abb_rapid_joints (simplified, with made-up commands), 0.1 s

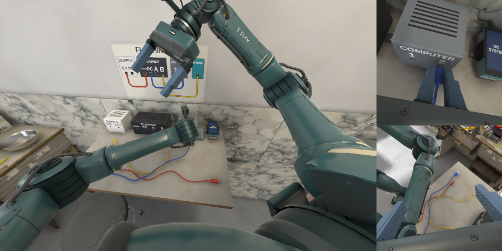R joints 91 41 -53 95 -56 89 -52, 425 -84 337, -8 73 -68, 90 34 26, 110. L joints 72 -11 -87 80 -147 71 64, 479 -225 49, 60 -37 -71, -53 -85 1, 15. Torso joints 325. Base. Head -25 39. Camera 105 -35 439, 70 -33 -63, -43 -90 0
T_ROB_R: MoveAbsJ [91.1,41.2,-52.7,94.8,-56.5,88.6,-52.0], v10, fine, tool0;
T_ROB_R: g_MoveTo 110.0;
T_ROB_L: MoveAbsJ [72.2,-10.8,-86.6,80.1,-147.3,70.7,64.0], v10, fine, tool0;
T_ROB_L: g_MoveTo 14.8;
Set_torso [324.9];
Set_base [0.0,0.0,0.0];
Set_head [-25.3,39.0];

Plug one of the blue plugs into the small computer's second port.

T_ROB_R: MoveAbsJ [90.9,41.2,-52.7,94.4,-56.4,88.8,-52.4], v20, fine, tool0;
T_ROB_L: MoveAbsJ [72.1,-11.9,-86.7,76.7,-147.8,68.1,63.0], v150, fine, tool0;
T_ROB_L: g_MoveTo 0.0;
Set_base [0.1,-0.1,0.0];
